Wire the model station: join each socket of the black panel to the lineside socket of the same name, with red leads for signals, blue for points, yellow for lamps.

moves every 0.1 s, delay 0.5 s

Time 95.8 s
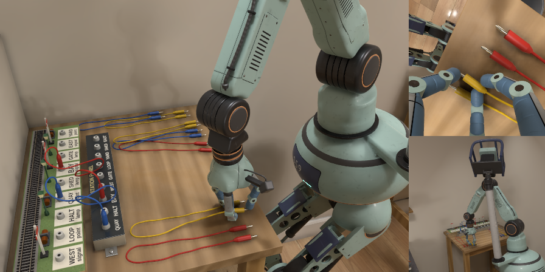C534 R520652401517598506406518470025t500467647i512507647m488507647e544522436

R498502500506500482500
R498502500505500484500
hold
R500500500501500497500
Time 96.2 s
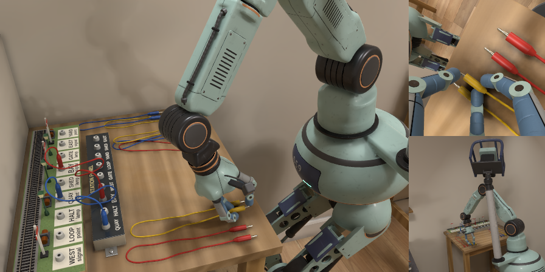C534 R520651401544589514416546473025t500466647i512507647m488507647e535531431

R501500500500500499500
hold
hold
Rt500506500i499499500m501499500
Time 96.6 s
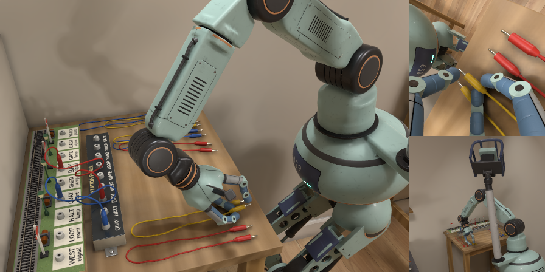C534 R519651401564574521429567477026t500466647i512507647m488507647e525544426

hold
Rt500506500
Rt500506500i499500499m501500499
Rt500506500i499500499m501500499
